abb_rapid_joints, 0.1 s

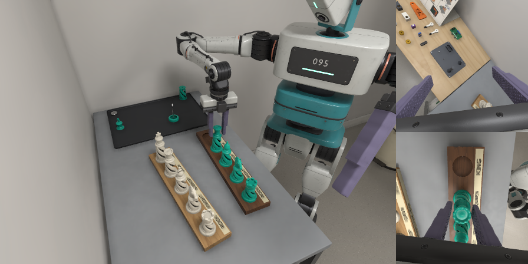R joints 87 70 -89 131 88 -90 -166, 338 -275 911, 0 0 -100, -73 68 0, 42. L joints 116 23 -88 50 93 -81 59, 701 186 1220, 55 -14 -82, 38 -83 40, 128. Torso joints 353. Camera 1008 80 1506, -65 -44 -62, -55 84 -1
T_ROB_R: MoveAbsJ [87.4,70.1,-88.9,131.0,88.2,-89.7,-165.9], vmax, fine, tool0;
T_ROB_R: g_MoveTo 42.1;
T_ROB_L: MoveAbsJ [115.9,22.8,-88.2,50.1,92.6,-80.5,58.9], vmax, fine, tool0;
T_ROB_L: g_MoveTo 128.0;
Set_torso [353.3];

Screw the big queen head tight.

T_ROB_R: MoveAbsJ [87.3,70.4,-88.8,130.7,88.7,-89.5,-166.4], vmax, fine, tool0;
T_ROB_R: g_MoveTo 2.2;
